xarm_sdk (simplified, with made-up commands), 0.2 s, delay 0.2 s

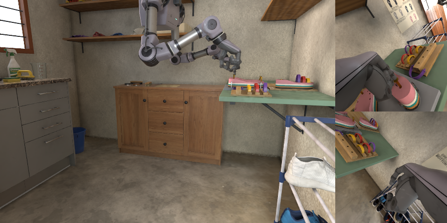R 440 -300 1016, 0 0 -100, 94 34 0, 12, tips 15 27 108, 23 65 110, 5 44 74, -11 40 66, -27 38 59. L 462 250 975, 28 -23 -93, -81 47 -35, 0, tips 21 -44 80, 21 -49 125, 5 -44 74, -11 -40 67, -27 -38 60. Base. Camera 461 -1401 1049, -28 94 -22, 96 29 0
right.set_servo_cartesian([440.4, -300.0, 1016.1, -180.0, 0.0, 109.9])
right.set_gripper_position(106)
right.move_thumb(15.3, 27.4, 108.3)
right.move_index(22.5, 65.1, 110.1)
right.move_middle(5.0, 43.7, 74.0)
right.move_ring(-11.3, 39.7, 65.8)
right.move_little(-27.1, 37.6, 59.4)
left.set_servo_cartesian([462.4, 250.3, 974.6, -159.2, -3.4, -121.3])
left.set_gripper_position(0)
left.move_thumb(20.7, -43.9, 80.3)
left.move_index(20.6, -49.4, 125.3)
left.move_middle(5.0, -43.8, 74.1)
left.move_ring(-11.3, -39.7, 66.6)
left.move_little(-27.0, -37.5, 60.1)
base.move(0.0, 0.0, 0.0)

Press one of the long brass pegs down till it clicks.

right.set_servo_cartesian([439.5, -300.2, 1016.0, -180.0, -0.1, 109.9])
right.set_gripper_position(110)
right.move_thumb(15.3, 27.3, 108.1)
right.move_index(22.6, 65.1, 110.0)
right.move_middle(5.0, 43.7, 74.1)
right.move_ring(-11.4, 39.7, 65.9)
right.move_little(-27.3, 37.5, 58.9)
left.set_servo_cartesian([454.2, 254.5, 961.0, -160.2, -3.4, -121.2])
left.move_thumb(21.0, -44.0, 80.8)
left.move_index(19.7, -44.6, 123.7)
left.move_middle(5.0, -43.8, 74.0)
left.move_ring(-11.1, -39.7, 66.5)
left.move_little(-27.0, -37.4, 60.1)
base.move(0.1, 0.0, 0.0)
